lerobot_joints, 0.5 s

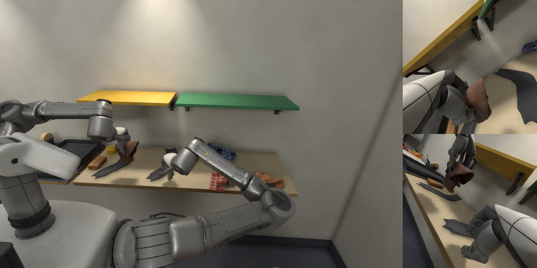R joints 45 72 -22 132 -117 64 -142, 523 -174 63, 30 16 -94, 82 46 34, 31, tips 15 27 134, 24 74 135, 6 75 135, -11 75 131. L joints 107 47 -68 115 -117 98 -88, 557 20 163, 27 3 -96, -96 -8 -27, 17, tips 16 -32 135, 25 -67 136, 6 -65 136, -12 -60 131. Torso joints 502. Base. Camera -238 -360 622, 91 4 -42, 5 -100 2
{"right_j1.pos": 45.2, "right_j2.pos": 72.2, "right_j3.pos": -22.4, "right_j4.pos": 132.0, "right_j5.pos": -116.5, "right_j6.pos": 64.4, "right_j7.pos": -141.8, "right_grip.pos": 30, "right_thumb_x.pos": 14.7, "right_thumb_y.pos": 27.2, "right_thumb_z.pos": 133.8, "right_index_x.pos": 24.4, "right_index_y.pos": 74.4, "right_index_z.pos": 135.0, "right_middle_x.pos": 6.2, "right_middle_y.pos": 74.5, "right_middle_z.pos": 135.2, "right_ring_x.pos": -11.2, "right_ring_y.pos": 75.2, "right_ring_z.pos": 131.2, "left_j1.pos": 106.7, "left_j2.pos": 46.6, "left_j3.pos": -67.6, "left_j4.pos": 114.7, "left_j5.pos": -116.5, "left_j6.pos": 98.4, "left_j7.pos": -87.6, "left_grip.pos": 17, "left_thumb_x.pos": 15.5, "left_thumb_y.pos": -32.5, "left_thumb_z.pos": 134.7, "left_index_x.pos": 24.9, "left_index_y.pos": -67.0, "left_index_z.pos": 135.7, "left_middle_x.pos": 6.4, "left_middle_y.pos": -65.3, "left_middle_z.pos": 135.6, "left_ring_x.pos": -11.6, "left_ring_y.pos": -59.8, "left_ring_z.pos": 131.3, "t1.pos": 501.7, "forward.pos": 0.0, "left.pos": 0.0, "turn_left.pos": 0.0}

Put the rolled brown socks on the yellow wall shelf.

{"right_j1.pos": 45.2, "right_j2.pos": 72.1, "right_j3.pos": -22.5, "right_j4.pos": 132.0, "right_j5.pos": -116.5, "right_j6.pos": 64.5, "right_j7.pos": -141.8, "right_grip.pos": 30, "right_thumb_x.pos": 14.2, "right_thumb_y.pos": 27.1, "right_thumb_z.pos": 133.8, "right_index_x.pos": 24.4, "right_index_y.pos": 74.4, "right_index_z.pos": 135.0, "right_middle_x.pos": 6.2, "right_middle_y.pos": 74.6, "right_middle_z.pos": 135.2, "right_ring_x.pos": -11.1, "right_ring_y.pos": 75.3, "right_ring_z.pos": 131.1, "left_j1.pos": 113.9, "left_j2.pos": 49.8, "left_j3.pos": -62.0, "left_j4.pos": 110.8, "left_j5.pos": -109.2, "left_j6.pos": 99.4, "left_j7.pos": -96.0, "left_grip.pos": 2, "left_thumb_x.pos": 16.0, "left_thumb_y.pos": -36.2, "left_thumb_z.pos": 133.8, "left_index_x.pos": 24.7, "left_index_y.pos": -64.4, "left_index_z.pos": 135.2, "left_middle_x.pos": 6.3, "left_middle_y.pos": -64.0, "left_middle_z.pos": 135.1, "left_ring_x.pos": -11.6, "left_ring_y.pos": -60.1, "left_ring_z.pos": 130.9, "t1.pos": 501.7, "forward.pos": -0.2, "left.pos": 0.0, "turn_left.pos": 0.0}
